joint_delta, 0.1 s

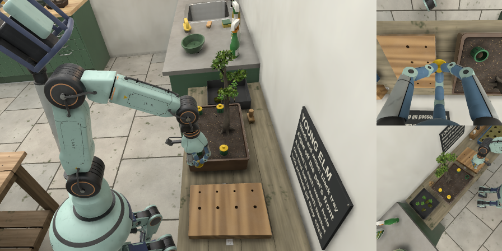R joints 22 -2 113 3 55 -52, 357 -144 168, 4 -4 -100, 87 48 1, 7, tips 0 -12 146, 10 6 146, -9 6 146. Torso joints 160. Base. Camera 118 -694 911, 28 68 -68, 87 -47 -12

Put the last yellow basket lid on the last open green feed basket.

R410496496475478604493t500515491i481488487m519488487 B500500500
